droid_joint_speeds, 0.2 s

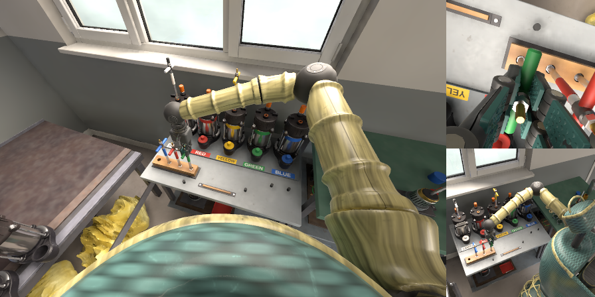R joints 97 7 72 99 -85 -72 -75, 624 202 201, -1 -1 -100, 27 96 -1, 12. Torso joints 658. Base. Camera 127 2 822, 64 2 -77, 3 -100 0

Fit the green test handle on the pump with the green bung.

[0.00, 0.00, 0.00, 0.00, 0.00, 0.00, 0.00, 0.94, 0.000, 0.000, 0.000, 0.00]
